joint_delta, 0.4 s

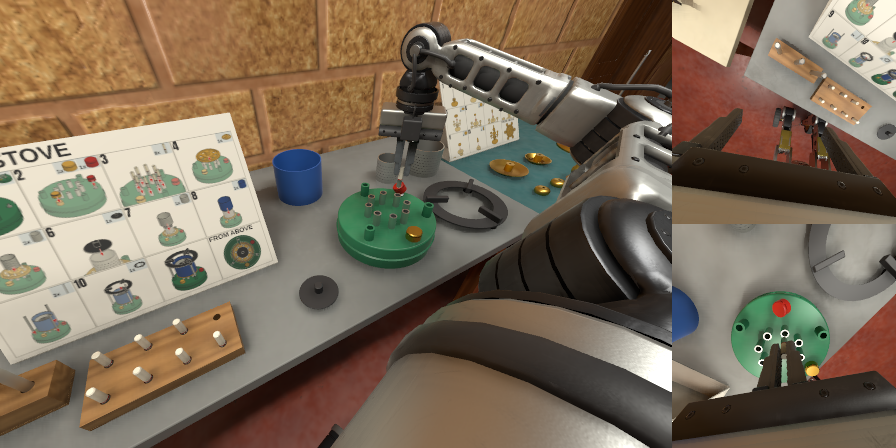R joints 109 93 -95 102 -88 104 67, 332 -498 156, 0 0 -100, -85 -52 0, 9. L joints 133 47 -108 104 121 -98 54, 393 209 274, 0 0 -100, 0 -100 0, 110. Torso joints 318. Base. Head -46 41. Camera 99 -60 419, 52 -54 -66, -72 -70 0

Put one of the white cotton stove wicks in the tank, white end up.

R489506493505496482498492 B500500500 E500500
